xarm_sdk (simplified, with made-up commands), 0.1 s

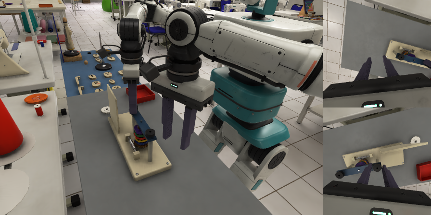R 485 -77 148, 1 0 -100, -36 -93 0, 40. L 466 187 205, 0 0 -100, 39 -92 0, 44. Base. Camera 673 502 532, -39 -75 -54, -90 44 4
right.set_servo_cartesian([484.9, -76.5, 148.1, -179.7, -0.4, -20.9])
right.set_gripper_position(263)
left.set_servo_cartesian([465.6, 186.9, 204.7, -179.9, 0.0, 22.9])
left.set_gripper_position(292)
base.move(0.0, 0.0, 0.0)

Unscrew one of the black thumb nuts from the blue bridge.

right.set_servo_cartesian([484.7, -76.2, 147.6, -179.6, 0.1, -48.4])
left.set_servo_cartesian([465.9, 187.4, 204.5, -179.9, 0.0, 22.9])
